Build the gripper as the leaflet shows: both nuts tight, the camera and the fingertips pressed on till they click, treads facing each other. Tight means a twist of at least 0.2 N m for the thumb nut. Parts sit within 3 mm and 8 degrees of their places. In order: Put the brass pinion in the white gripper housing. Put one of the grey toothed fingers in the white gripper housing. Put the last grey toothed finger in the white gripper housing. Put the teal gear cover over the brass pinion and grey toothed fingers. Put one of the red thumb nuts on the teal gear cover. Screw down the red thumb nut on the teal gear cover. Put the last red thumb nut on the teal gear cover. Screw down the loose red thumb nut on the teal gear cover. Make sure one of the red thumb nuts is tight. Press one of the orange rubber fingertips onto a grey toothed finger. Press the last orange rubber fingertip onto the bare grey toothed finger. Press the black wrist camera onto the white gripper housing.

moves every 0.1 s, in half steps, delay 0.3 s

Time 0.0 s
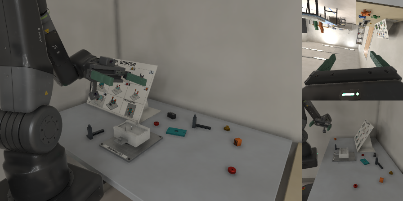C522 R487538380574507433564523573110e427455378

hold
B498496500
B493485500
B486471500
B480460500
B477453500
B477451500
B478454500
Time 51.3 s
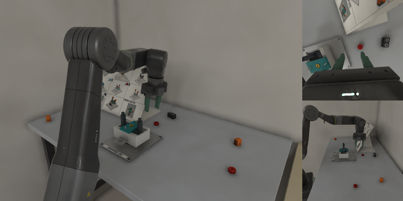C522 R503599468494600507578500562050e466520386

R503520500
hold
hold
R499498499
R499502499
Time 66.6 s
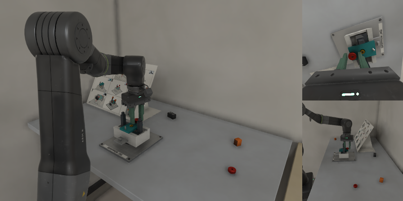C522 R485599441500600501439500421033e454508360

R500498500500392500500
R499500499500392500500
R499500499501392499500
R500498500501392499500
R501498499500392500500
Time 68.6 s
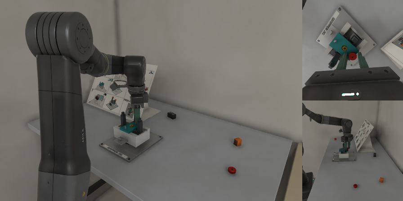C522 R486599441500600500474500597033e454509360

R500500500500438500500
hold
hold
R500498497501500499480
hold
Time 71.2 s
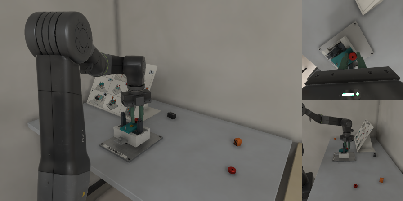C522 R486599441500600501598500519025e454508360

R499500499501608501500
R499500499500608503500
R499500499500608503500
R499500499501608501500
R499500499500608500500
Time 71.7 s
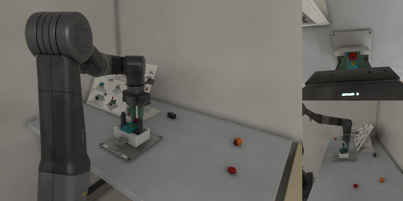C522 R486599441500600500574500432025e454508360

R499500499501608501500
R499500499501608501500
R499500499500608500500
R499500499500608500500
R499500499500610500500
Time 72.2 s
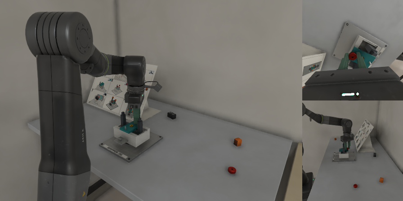C522 R486599441500600500479500402025e454508360

R499500499500610500500
R499500499501600501515
R499500499501562501508
hold
hold
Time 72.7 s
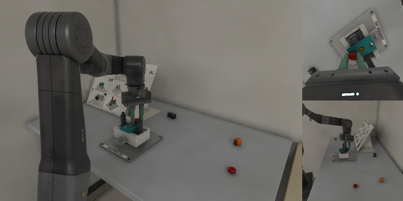C522 R486599441500600500405500470025e454508360

R500498500500500500500
hold
hold
hold
R500498497500454500500
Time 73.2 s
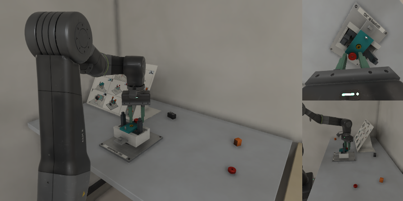C522 R485599441500600501400500497033e454508360

R500498497500406500500
R500500497500392500500
R500500500500392500500
R500498500500392500500
R499498499501392499500
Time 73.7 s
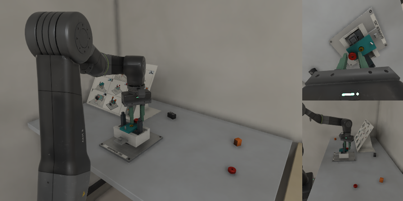C522 R485599441500600500417500444033e454508360

R500500497501392499500
R500500497500392500500
R500498500500392500500
R500498500500392500500
R500500497500392500500
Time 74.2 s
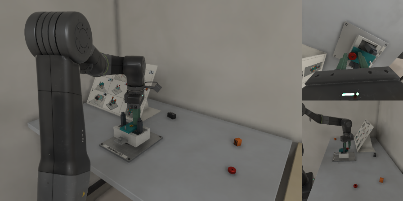C522 R486599441500600501496501400033e454508360

R500500497501392499500
R499498499501392499500
R499498499499390499500
R500500500499390499500
R500500500500392500500
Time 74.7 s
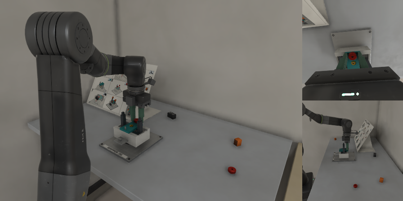C522 R486599441500600501584501446033e454508360

R500498497500392500500
R500498497501392499500
R499498499501392499500
R499498499500392500500
R501500499500392500500
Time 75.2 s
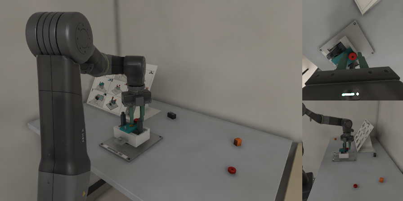C522 R486599441500600500589500546033e454509360

R501500499500392500500
R499498499501392499500
R499498499501392499500
R500500497500392500500
R501500499500392500500
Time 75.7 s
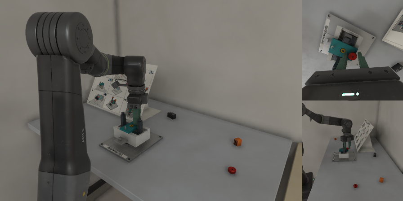C522 R486599441500600500505500600033e454509360

R500498500501392499500
R499498499501400499500
R499500499500438500500
R501500499500478500500
R501498499
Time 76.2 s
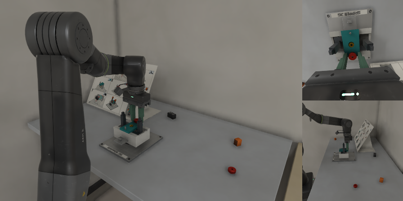C522 R485599441500600501416500555033e454508360

R499498499500502500481
hold
hold
hold
R499498499500508500500
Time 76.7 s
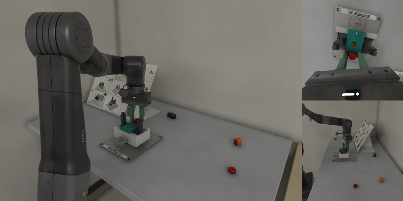C522 R485599441500600500408500539029e454508360

R499498499500546500500
R499500499501586501500
R499500499501604501500
R499498499501608501500
R499500499501608501500
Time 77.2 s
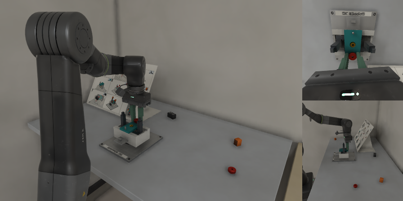C522 R486599441500600500420500560024e454508360

R499500499501608501500
R499500499501608501500
R499498499501608501500
R499500499501610501500
R499500499501610501500
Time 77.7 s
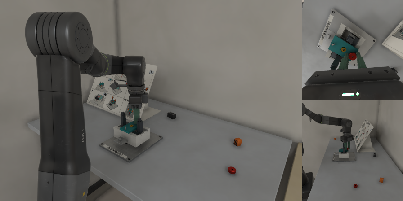C522 R486599441500600500522500598024e454508360

R499500499501608501500
R499498499501608501500
R499498499501608501500
R499500499501608501500
R499498499501608501500
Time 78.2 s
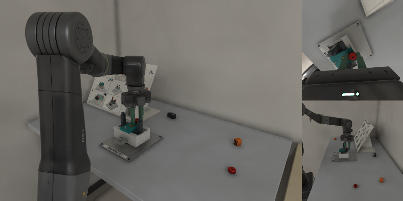C522 R486599441500600500592500540024e454508360

R499498499500608503500
R499498499500608503500
R499500499501608501500
R499498499501608501500
R499498499501608501500
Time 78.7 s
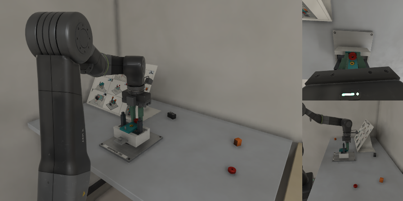C522 R486599441500600500581500441024e454508360

R499498499501608501500
R499500499501608501500
R499498499501608501500
R499498499501608501500
R499498499501608501500
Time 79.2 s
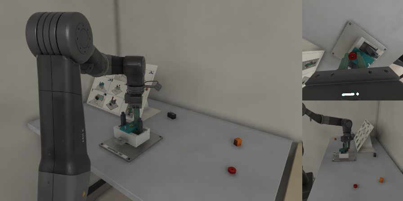C522 R486599441500600500490500401024e454509360

R499498499501608501500
R499498499501608501500
R499498499500602500514
R499498499500562500508
R499498499501520501500
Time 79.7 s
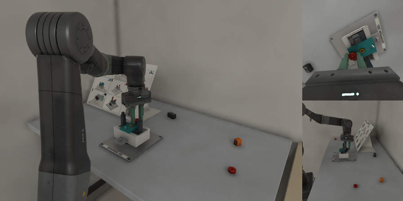C522 R486600441500600500409500459024e454509360

hold
R501500499500500500500
hold
hold
hold
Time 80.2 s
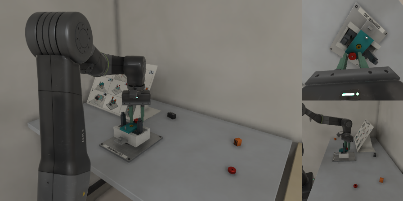C522 R485599441499600501400499496032e454508360

R499498499500454500500
R499498499501408499500
R499500499501394499500
R500500497500392500500
R501500499500392500500
R500498500500392500500
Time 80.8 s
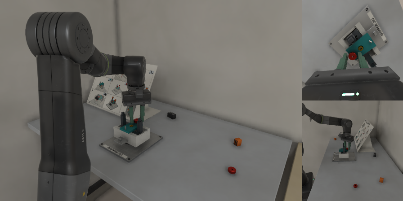C522 R485599441500600501407500462032e454508360

R499498499500392500500
R499498499501392499500
R500500497501392499500
R500500497500392500500
R500498500500392500500
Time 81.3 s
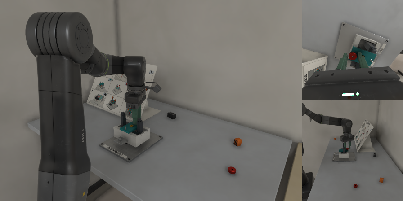C522 R485599441500600500486500401032e454509360

R500498500500392500500
R500500497499392499500
R500500497501392499500
R499498499501392499500
R499498499500392500500
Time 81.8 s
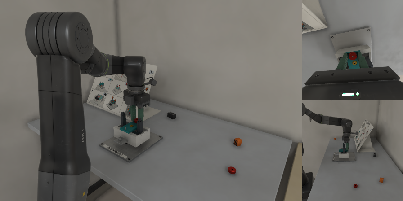C522 R485599441499600501578501438032e454508360

R500498500500392500500
R501500499501392499500
R500500497501392499500
R499498499499392499500
R500498500499392499500
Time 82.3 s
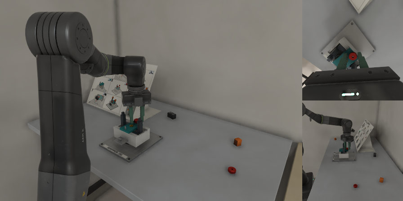C522 R485599441499600500593500537032e454508360

R500500500500392500500
R500500497503392500500
R500498497501392499500
R500498497500392500500
R500500500500392500500
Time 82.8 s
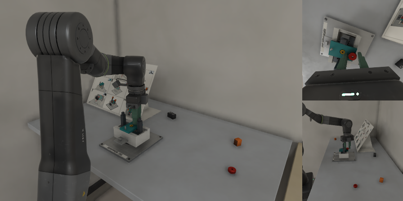C522 R485600442500600500505500600032e454508360

R500498500501392499500
R499498499501400499500
R500498497500438500500
R500500497500478500500
hold
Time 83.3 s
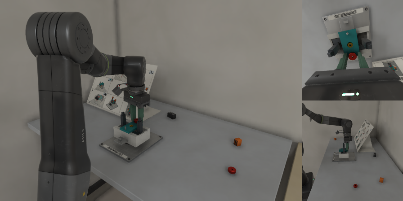C522 R486600441500600501422500563032e454508360

R499498499500502500481
hold
R500500500500500500500
hold
R500500500500508500500
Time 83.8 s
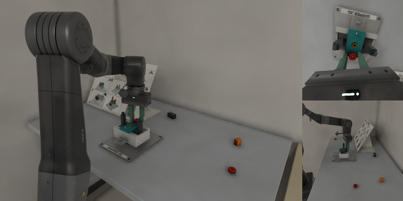C522 R485599441500600501408500539032e454508360

R500500500500546500500
R500500500500588500500
R500500500500606500500
R500500500501608501500
R500500500501608501500
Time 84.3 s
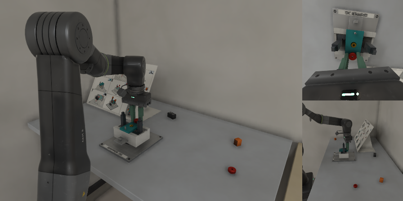C522 R485599441500600500415500553024e454508360

R500500500501608501500
R500500497501608501500
R500500497501608501500
R500500497501608501500
R500500497501608501500
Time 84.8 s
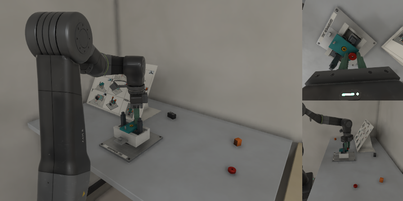C522 R485599441500600500502500600024e454509360

R500500497500608500500
R500500497500610500500
R500500497500610500500
R500500497501608501500
R500500497501608501500
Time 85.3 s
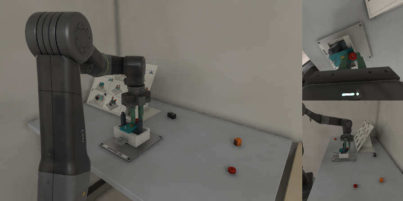C522 R485599441500600501587500549024e454508360

R500500497500608503500
R499500499500608503500
R499500499500608503500
R499500499500608503500
R499500499501608501500
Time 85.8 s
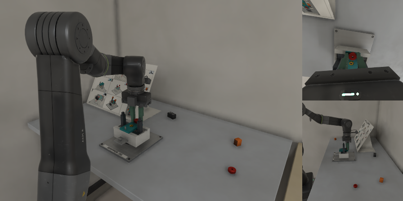C522 R486600441500600501586500449024e454508360

R499500499501608501500
R499500499501608501500
R499500499501608501500
R499500499501610501500
R499500499501610501500
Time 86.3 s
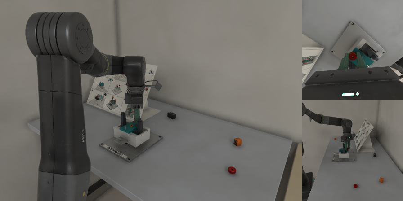C522 R486600441500600500499500400024e454509360

R499500499501610501500
R499500499500610500500
R499500499500602500500
R499500499500566500500
hold
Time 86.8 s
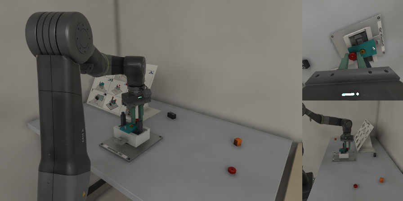C522 R486600441500600501414500450024e454508360

hold
hold
R499500499500502500514
R499500499500502500509
hold
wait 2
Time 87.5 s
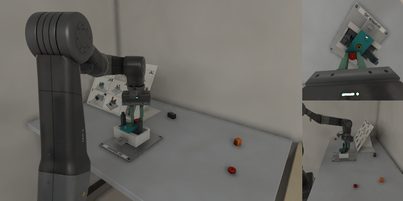C522 R486600441500600500400500496025e454508360

hold
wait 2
R501496499500454500500
R501490499500414500500
R500470497500438500500
R504448496500478500500
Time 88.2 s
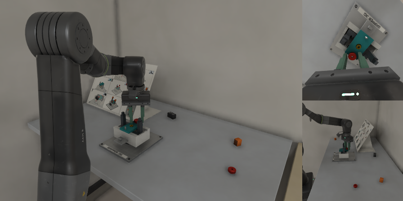C522 R485600441500600500400500497034e454508360

R530436492500486500500
R560440484500478500516
R585462475500470500500
R598486469500464500500
R601500463500462500500
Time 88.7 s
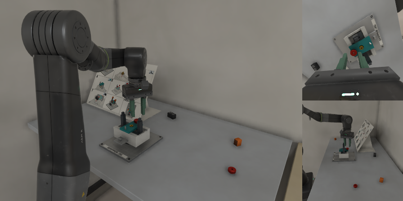C522 R488590441500600500412500453034e454508358

R600506459500464500500
R596512454499464499500
R593516451499462499500
R592518447499462499500
R589520444500464497500
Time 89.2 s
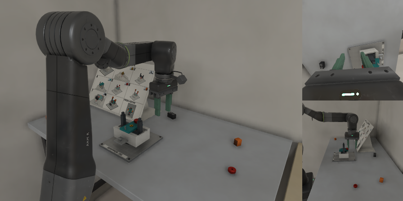C522 R514585432499600501432500427050e462508358

R587524441501464499500
R583528437500464500500
R580530434499464499500
R576532432499464499500
R572536430499464499500
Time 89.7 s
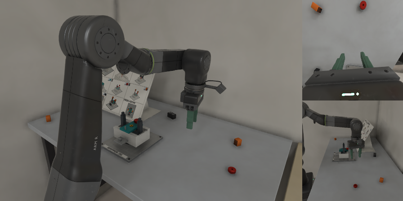C522 R540591417499600501462500408050e471510359

R566540430500466497500
R557546435500468497500
R547548445499474499500
R529542463499482499500
R512532481500490500500
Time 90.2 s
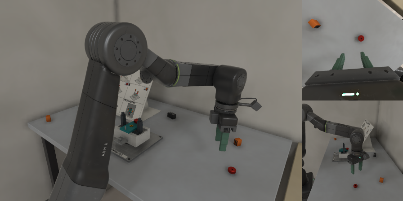C522 R561601398499600500495500400050e483513358

R503516492500496500500
hold
hold
hold
hold
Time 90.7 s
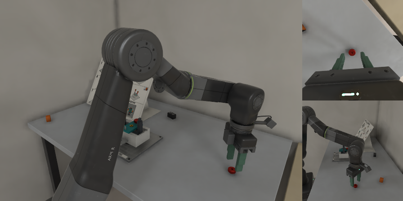C522 R569611389499600500511500401050e490516358

R496498501
hold
hold
hold
R496516501
R494532503
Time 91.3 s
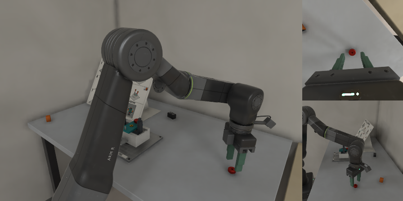C522 R569611389499600500511500401050e490516358

R496534504
R496526501500500497500
R497512500
R499502499
hold
R499498499500500500463
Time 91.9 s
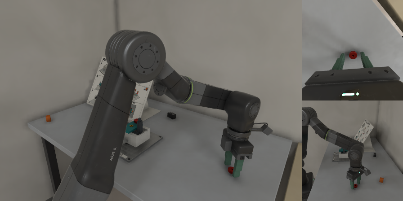C522 R568619390500600500511500401050e491517360

hold
hold
hold
hold
hold
hold
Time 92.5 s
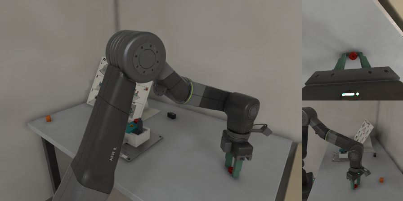C522 R568619390500600500511500401024e492517360

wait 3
R485480495500494500500
R467462490500488500500
R441454483500480500500
R422454479500474500500
R411458478500470500500
R405464481500468500500
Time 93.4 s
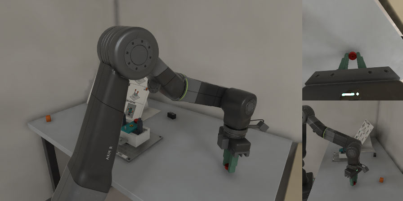C522 R563614388500600500517500401024e488515358

R403468488499468501500
R401470495499470501500
R402472502501468501500
R403474509501468501500
R404476519499468501500
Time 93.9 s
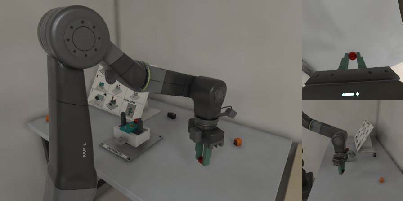C522 R538604384501600500545499411024e466507345

R406476527499468501500
R409478536501468501500
R411482545501468501500
R416482556501468501500
R421484562500466503500
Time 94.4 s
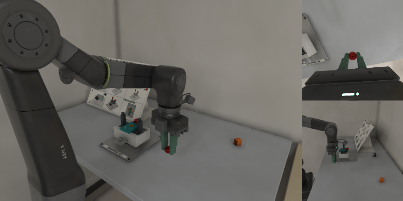C522 R512597388501600500570499429024e449505332

R427488568500466503500
R431490575501468501500
R435492580500468500500
R440496583500468500500
R450502579501470501500
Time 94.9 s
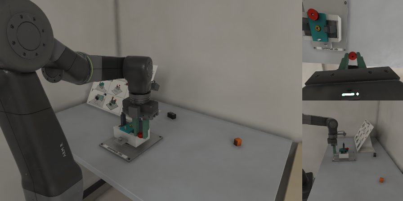C522 R488593407501600500590499457024e448505329

R461508570501474501500
R473512551501482501500
R484514533501488501500
R492510515
hold
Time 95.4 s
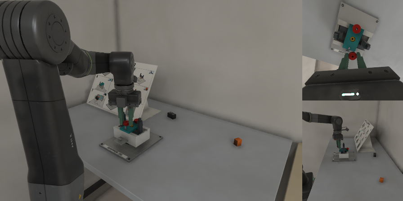C522 R476594426501600500598499481024e450505342

hold
R501498499
hold
hold
R501500499
hold
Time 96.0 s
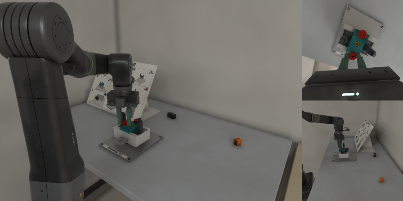C522 R475595428500600501599500484024e450505344

R501500499
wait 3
R500502500
R501506499
R501508499
R500508500
R500508500
R499508499
